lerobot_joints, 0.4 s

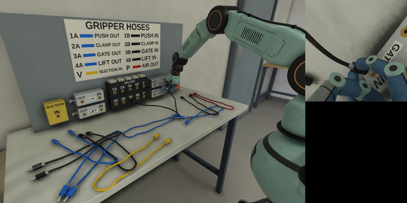R joints 14 54 66 13 32 -23, 689 -160 55, 36 0 -93, 93 0 36, 18, tips 0 28 101, 12 1 143, -12 2 143. Torso joints 281. Base. Camera -55 592 413, 72 -59 -37, -64 -77 -1
{"j1.pos": 14.4, "j2.pos": 54.3, "j3.pos": 66.3, "j4.pos": 12.8, "j5.pos": 32.4, "j6.pos": -23.4, "grip.pos": 13, "thumb_x.pos": 0.0, "thumb_y.pos": 28.3, "thumb_z.pos": 101.2, "index_x.pos": 11.5, "index_y.pos": 1.2, "index_z.pos": 142.6, "middle_x.pos": -11.7, "middle_y.pos": 1.5, "middle_z.pos": 142.7, "t1.pos": 281.5, "forward.pos": 0.0, "left.pos": 0.0, "turn_left.pos": 0.0}

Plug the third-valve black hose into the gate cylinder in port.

{"j1.pos": 14.4, "j2.pos": 55.4, "j3.pos": 64.5, "j4.pos": 12.6, "j5.pos": 33.2, "j6.pos": -23.2, "grip.pos": 12, "thumb_x.pos": 0.0, "thumb_y.pos": 28.2, "thumb_z.pos": 102.0, "index_x.pos": -10.2, "index_y.pos": -0.5, "index_z.pos": 129.6, "middle_x.pos": 10.1, "middle_y.pos": -0.8, "middle_z.pos": 129.9, "t1.pos": 281.5, "forward.pos": 0.2, "left.pos": 0.0, "turn_left.pos": 0.0}
